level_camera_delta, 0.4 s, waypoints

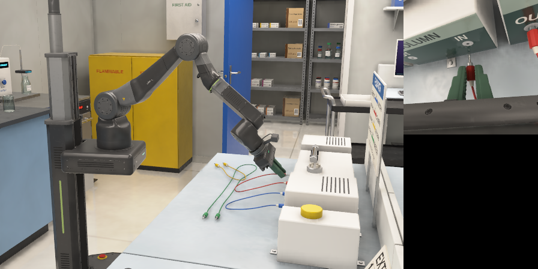R 308 538 1696, 68 72 11, -24 37 -90, 12. Base. Camera 598, 0 22 97, 100 -1 0

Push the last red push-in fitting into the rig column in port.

R504501500500502500488
